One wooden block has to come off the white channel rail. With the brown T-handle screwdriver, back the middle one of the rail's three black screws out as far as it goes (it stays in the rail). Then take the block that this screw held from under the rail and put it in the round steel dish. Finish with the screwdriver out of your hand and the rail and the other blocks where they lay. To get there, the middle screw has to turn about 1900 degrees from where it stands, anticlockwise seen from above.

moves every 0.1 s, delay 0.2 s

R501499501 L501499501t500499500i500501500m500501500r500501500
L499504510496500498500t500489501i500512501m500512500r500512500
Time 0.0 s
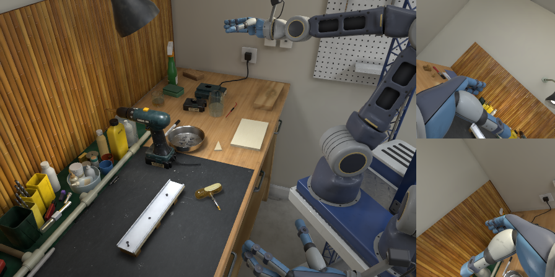C536 R516578506401509490491512599080t513490603i518589604m503590605r489590602e634563442 L526609332455486588589502546080t513510603i518411604m503411605r489410602e608562346

R501500500 L496513525489500494500i500514501
L492521540483500491500t500486501i500513501m500512500r500512500
L490525550478501489500t500488500i500511500m500512500r500512500
L489528554476501487500t500488500i500511500m500512500r500512500
L489529555476500487500t500488500i500510500m500512500r500512500
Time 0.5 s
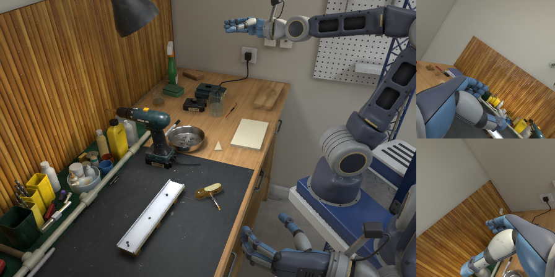C536 R516578506401509490491512599080t513490603i518589604m503590605r489590602e634563442 L523616344455506589589502545060t513497605i518426606m503423605r489423602e609560352

L489529556476500487500t500493500m500508500
L489529557475500487500t500491499i500505499m500503499r500506500
L488529556475500487500t500497500i500504500m500504500r500505500
L488529556476500487500t500497500i500503500r500503500
L491523544481500490500t501491498i500507499m500504499
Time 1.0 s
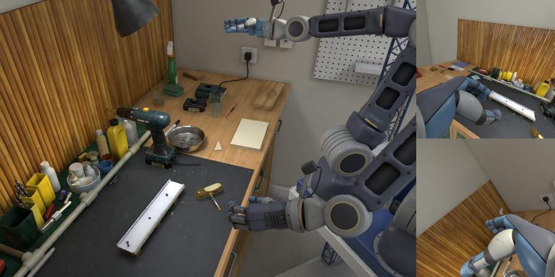C536 R516578506401509490491512599080t513490603i518589604m503590605r489590602e633563442 L517634374463555575590501544033t513483604i518438605m503437605r489437602e615557367

L496513525489500494500t502477493i500514496m500507498
L499506512494500497500t500501500i500499500m500501500
L499504508496500498500t499507502m500499501
L499504508496500498500
L498504509496500498500
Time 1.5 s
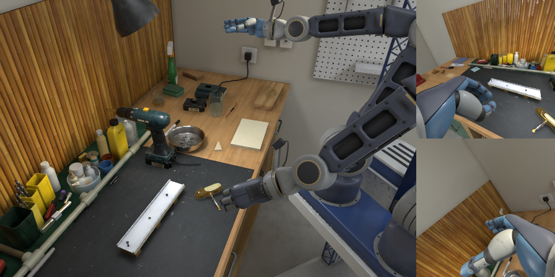C536 R516578506401509490491512599080t513490603i518589604m503590605r489590602e634563442 L514644390472576558590500543020t513475603i518443605m503442605r490440602e613557371

L498504509497500498500
L499504509497500498500
L499504509496500498500
L499504509496500498500
L499504509496500498500
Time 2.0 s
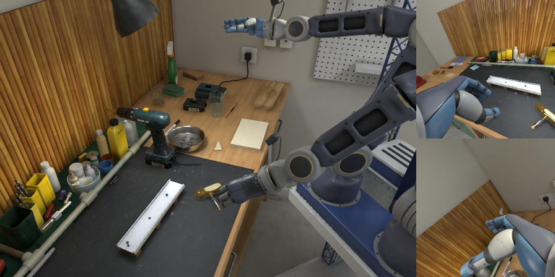C536 R516578506401509490491512599080t513490603i518589604m503590605r489590602e634563442 L513646394475581554590499543027t512480605i518440605m503441605r490440602e610557371

L499504509496500498500
L499504509496500498500
L499505509496500498500
L499505510496500498500
L499504510496500498500
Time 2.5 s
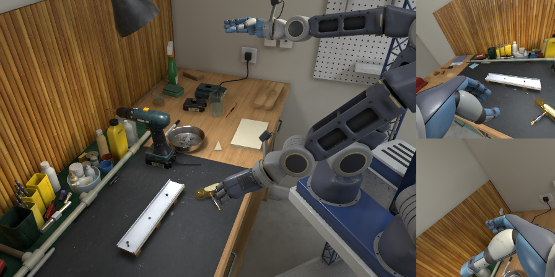C536 R516578506401509490491512599080t513490603i518589604m503590605r489590602e634563442 L512649399479585548590498543027t512480605i518440605m503441605r490440602e608558376

L499504510496500498500
L498504510496500498500
L498504510496500498500
L499504510496500498500
L499505510496500498500
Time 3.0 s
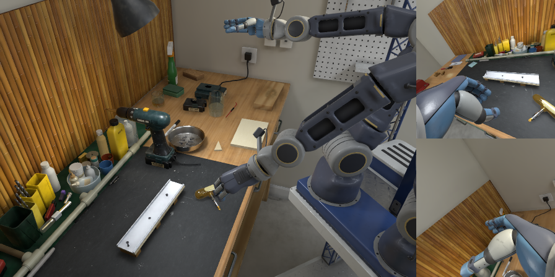C536 R516578506401509490491512599080t513490603i518589604m503590605r489590602e634563442 L511652404482589541590498543027t512480605i518440605m503441605r490440602e606559385

L498505510496500498500
L498505510496500498500
L499504510496500498500
L498506513494500498500
L494516530487501493500e486514532
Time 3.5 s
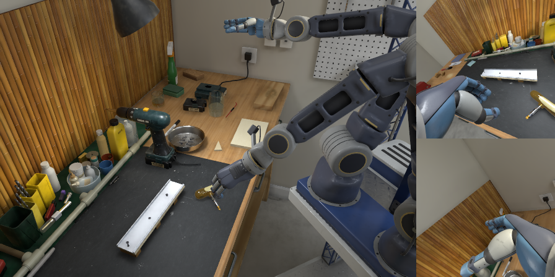C536 R516578506401509490491512599080t513490603i518589604m503590605r489590602e634563442 L509655409486593534590497544027t512480605i518440605m503441605r490440602e604561395

L490527547481501489500e474524541
L489534548480500490500e467530541
L492536541483500492500e467530533
L495534524490500495500e473524519
L499529508e482516511
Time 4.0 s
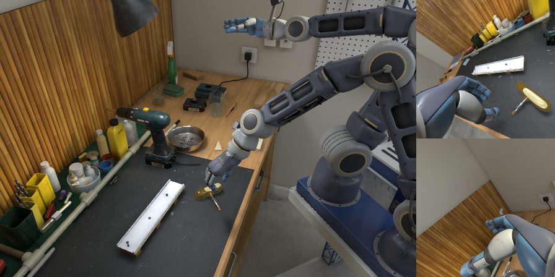C536 R516578506401509490491512599080t513490603i518589604m503590605r489590602e633563442 L505670429501600505590497544027t512480605i518440605m503441605r490440602e591574414

L501517500
hold
hold
L501499500
hold
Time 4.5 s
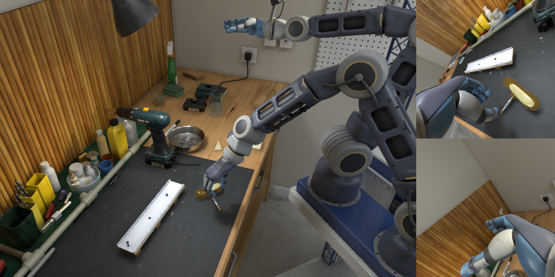C536 R516578506401509490491512599080t513490603i518589604m503590605r489590602e634563442 L505678431503600502590496544027t512480605i518440605m503441605r490440602e586578417

hold
hold
L502498500
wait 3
L498512501t500499500i500501500m500501500r500501500
L495524503
L495529503
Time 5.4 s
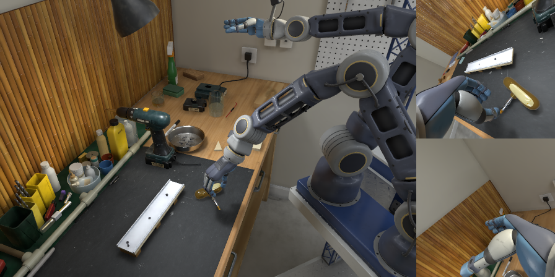C536 R516578506401509490491512599080t513490603i518589604m503590605r489590602e634563442 L505679431503600502590496544027t512480605i518440605m503441605r490440602e585579418

L496528503
L498523502
L500515501
L501507500
hold
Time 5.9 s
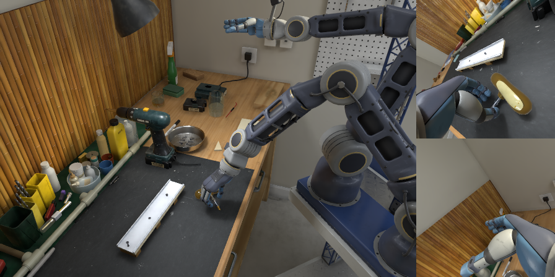C536 R516578506401509490491512599080t513490603i518589604m503590605r489590602e634563442 L503692432503600502590496544026t512480605i518441605m503442605r490441602e580587424

hold
hold
L501500500
L501502500
hold
hold
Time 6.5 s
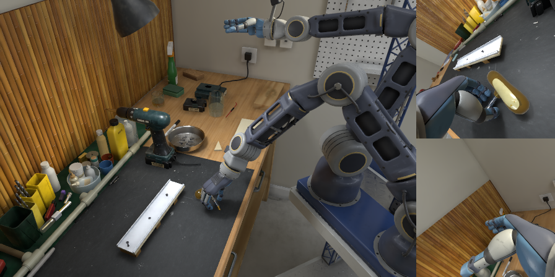C536 R516578506401509490491512599080t513490603i518589604m503590605r489590602e634563442 L503694432503600502590496544025t512480605i518442605m503442605r490441602e580588425

L502500500t500495500i500504500m500505500r500505500
L503499501
L503498501t500495500i500505500m500505500r500505500
Lt500495500i500505500m500505500r500505500
L502499500t500495500i500505500m500505500r500505500
Lt500495500i500505500m500505500r500505500
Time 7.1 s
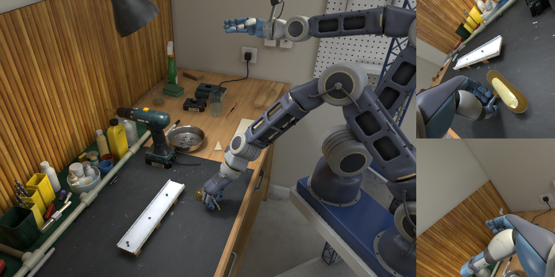C536 R516578506401509490491512599080t513490603i518589604m503590605r489590602e634563442 L503694432503600502590496544017t513475605i518445605m503446605r490445602e580588425

L501499500t500495500i500505500m500505500r500505500
Lt500498500i500505500m500501500r500505500
Lt500500499r500506500
Lt501491497i500504498m500503498
Lt502483494i499507497m500505498r500502499
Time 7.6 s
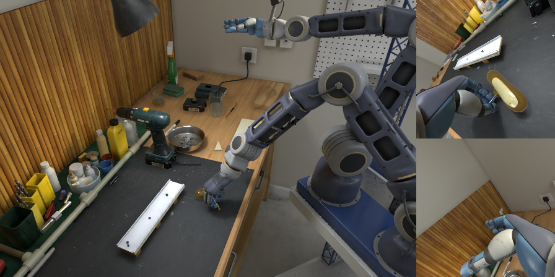C536 R516578506401509490491512599080t513490603i518589604m503590605r489590602e634563442 L503694432503600502590496544007t513471605i518451606m503451606r489452602e580588425

Lt502476491i499509496m500506498r500503499
R501500498501500500500t500505501i500495501m500494500r500494500 L501497500t502478492i499510496e503500502
R499506485509497497500t500512501i500488501m500488500r500488500 L501484499i500511495m501506497e506492495
R495514471519494493500t500512501i500487501m500488500r500488500 L500470496501501501500t501481492i500512495r501503499
R491518458528490491500t500512500i500489500m500488500r500489500 L496468482504506506500i500514495
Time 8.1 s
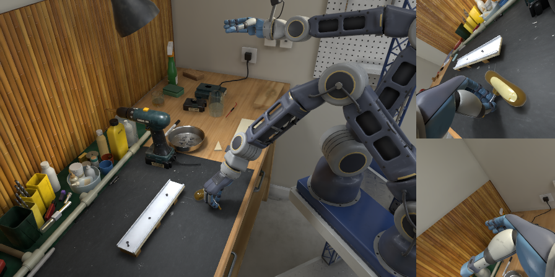C536 R516578506401509490491511599080t513491604i518588605m503589605r489589602e634563442 L503694432503600502590496544004t513469604i517451606m503452605r489456602e581588426

R486519450533487490500t500504500i500499500m500499500r500495500 L493475467507511510500i499513495
R481516447536484490500t501515500i500492500m500495500r500494500 L493482458508514511500
R476513447536481491500t500504500i500499500m500499500 L493486456509516511500e510505515
R473512447534479493500t501517499i500491500m500494500 L492487456508517510500e497510511
R473513447532479494500t499497500i500500499m500497500 L491486455507517510500e483506495
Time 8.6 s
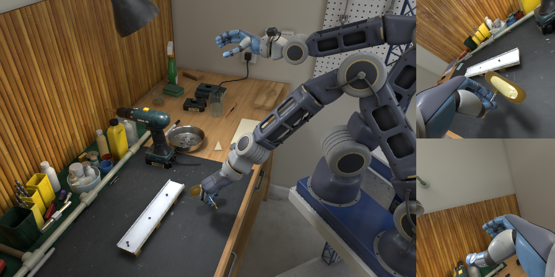C536 R508589481409536481466459585051t513509605i518572606m503575605r490573602e631562439 L500681418491599512596505528004t514469605i518451606m504453605r490457602e588581423

R475516447528478496500 L490486455506517508500
R477519448525478497500i500502500 L490486455506518507500t499481492
R479523448522478498500 L489487456505518505500
R482525449519478500500 L489487456504517503500
R485528450516478501500 L489487457503517500500
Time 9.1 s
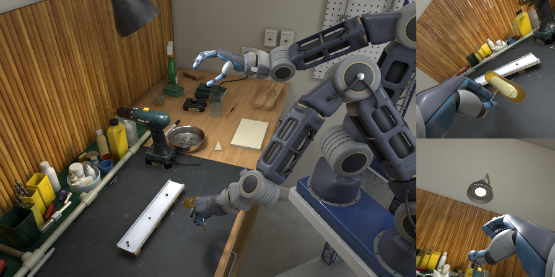C536 R494599452422557472437430534049t512509605i518571605m503571605r490571602e617558442 L494674395483594529598518497004t514469605i518451606m504453605r490457602e575582411

R487530451514478501500 L490486456503517499500
R491532451512478502500 L489486456503517497500e471514462
R494533451510478503500 L489487456502516495500e472519463
R498534451507478503500 L489487457501515494500e474521462
R501535452506478504500 L489487459502514493500t498481492m500505498e476522461
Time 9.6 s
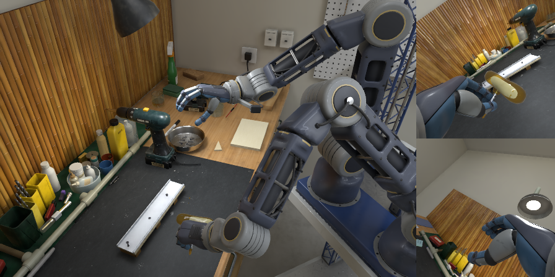C536 R487615425435565460435426486049t512508605i518570606m503571605r490571602e594556438 L487667371496593537593517468004t514469605i518451606m504453605r490457602e559588391

R506535453504478504500 L491489465502512492500
R509535453502478505500 L494492473501509493500
R511535453500478506500 L497495485
R511533453498477505500
R507530455495476504500
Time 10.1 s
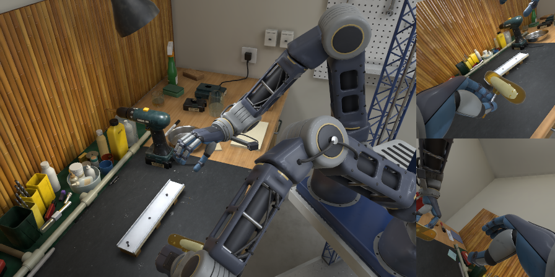C536 R488633401448565444450424458049t512508605i518570606m503571605r490571602e573559430 L483662354515591538586507449004t514469605i518451606m504453605r490457602e550597375

R502527458493475502500
R498521466492477500500
R496515475493481500500
R497507487496489500500
R500502496
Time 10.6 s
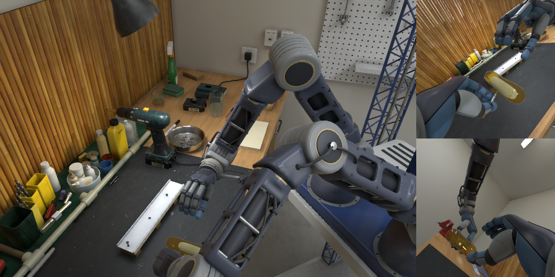C536 R491648377475556421476417449049t512508605i518570606m503571605r490571602e546574420 L483662352515591538585507449004t514469605i518451606m504453605r490457602e550597374

hold
R501499500
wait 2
R501498500 Lt497481492
R501497500
hold
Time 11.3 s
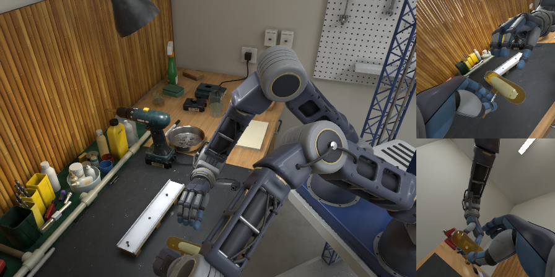C536 R490650373482553417481415450049t512508605i518570606m503571605r490571602e541578419 L483662353515591538585507449004t514469605i518451606m504453605r490457602e550597374

hold
hold
R497506490501499502500t501503500i500498500m500499500r500498500
R493512480502499503500t501511499i500494500m500496500
R492515475502499503500t501505500i500497500m500498500e490515483
